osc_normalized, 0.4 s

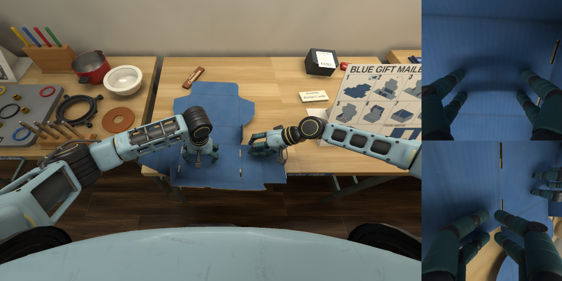R 422 -165 28, 10 63 -77, 11 76 64, 6, tips 19 -11 131, 19 11 131, -19 11 131, -19 -10 131. L 396 31 16, 1 0 -100, 4 100 0, 76, tips 19 48 131, 19 -45 131, -19 -45 131, -19 46 131. Base. Head 0 60. Camera 114 -2 632, 49 0 -87, -1 -100 0

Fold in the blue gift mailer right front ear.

[-0.480, -0.265, 0.001, -0.001, 0.004, 0.066, 0.89, 0.000, 0.000, 0.000, 0.000, 0.000, 0.000, 0.000, 0.000, 0.000, 0.000, 0.000, 0.000, 0.000, 0.000, 0.000, 0.000, 0.000, 0.000, -0.50, 0.001, 0.006, -0.001, 0.000, 0.000, 0.000, 0.000, 0.000, 0.000, 0.000, 0.000, 0.000, 0.000, 0.000, 0.000, 0.000, 0.000]
